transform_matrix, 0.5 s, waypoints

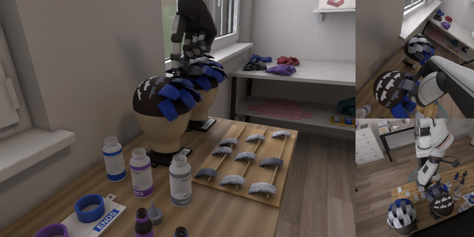R 705 -8 304, 3 34 -94, 31 -90 -31, 18, tips 21 39 176, 22 93 177, 9 64 89, -15 60 80, -31 60 72. Base. Camera 189 511 449, 66 -64 -39, -71 -70 -4
matrix: 0.951 0.308 0.028 0.705 0.281 -0.899 0.336 -0.008 0.129 -0.312 -0.941 0.304; gripper: 0.018; thumb: 0.021 0.039 0.176; index: 0.022 0.093 0.177; middle: 0.009 0.064 0.089; ring: -0.015 0.060 0.080; little: -0.031 0.060 0.072
base: 0.000 0.000 0.000

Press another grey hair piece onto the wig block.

matrix: 0.954 0.298 0.022 0.714 0.283 -0.925 0.252 -0.005 0.096 -0.234 -0.967 0.295; gripper: 0.003; thumb: 0.023 0.052 0.173; index: 0.024 0.081 0.174; ring: -0.015 0.061 0.080
base: -0.001 0.000 0.000
